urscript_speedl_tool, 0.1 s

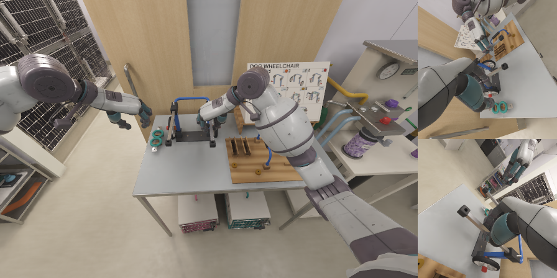R 10 437 477, -4 95 30, -100 -3 -7, 7, tips 22 45 153, 34 72 154, 9 72 154. L -268 373 425, -13 94 32, -92 1 -38, 32, tips 22 -32 153, 34 -84 155, 9 -84 154. Head -3 47. Camera 1536, 0 73 68, 100 0 0

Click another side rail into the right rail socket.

speedl(in_tool([-0.015, -0.001, 0.005, 0.00, 0.00, 0.00]), a=5) # right
rq_move(255) # right
set_thumb([0.000, 0.000, 0.000]) # right
set_index([0.000, 0.000, 0.000]) # right
set_middle([0.000, 0.000, 0.000]) # right
speedl(in_tool([0.000, 0.000, 0.000, 0.00, 0.00, 0.00]), a=5) # left
rq_move(185) # left
set_thumb([0.000, 0.000, 0.000]) # left
set_index([0.000, 0.000, 0.000]) # left
set_middle([0.000, 0.000, 0.000]) # left
set_head([0.00, 0.00])
